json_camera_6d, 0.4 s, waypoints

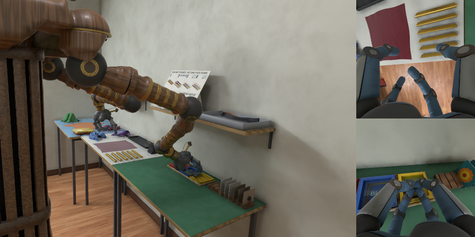R 123 320 1464, 77 55 34, -9 61 -79, 5, tips 0 -13 179, 12 -1 178, -1 12 179, -13 1 178. L -539 92 1802, 7 87 48, 94 11 -33, 123, tips 0 83 179, 70 0 179, 0 -60 179, 13 0 156. Base. Camera 627, 5 -98 -17
{"right": {"position": [0.123, 0.320, 1.464], "rotation": [0.637, -0.570, -0.519, -0.094, 0.611, -0.786], "gripper": 0.005, "thumb": [0.000, -0.013, 0.179], "index": [0.012, -0.001, 0.178], "middle": [-0.001, 0.012, 0.179], "ring": [-0.013, 0.001, 0.178]}, "left": {"position": [-0.539, 0.092, 1.802], "rotation": [0.337, -0.476, 0.812, 0.939, 0.105, -0.328], "gripper": 0.123, "thumb": [0.000, 0.083, 0.179], "index": [0.070, 0.000, 0.179], "middle": [0.000, -0.060, 0.179], "ring": [0.013, 0.000, 0.156]}, "base": [0.000, 0.000, 0.000]}

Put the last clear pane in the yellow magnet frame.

{"right": {"position": [0.123, 0.320, 1.465], "rotation": [0.637, -0.571, -0.519, -0.094, 0.611, -0.786], "gripper": 0.016, "thumb": [0.000, -0.018, 0.178], "index": [0.018, 0.000, 0.177], "middle": [0.000, 0.018, 0.178], "ring": [-0.018, 0.000, 0.178]}, "left": {"position": [-0.539, 0.092, 1.802], "rotation": [0.338, -0.476, 0.812, 0.939, 0.106, -0.328], "gripper": 0.123, "thumb": [0.000, 0.083, 0.179], "index": [0.070, 0.000, 0.179], "middle": [0.000, -0.060, 0.179], "ring": [0.013, 0.000, 0.156]}, "base": [0.000, 0.000, 0.000]}
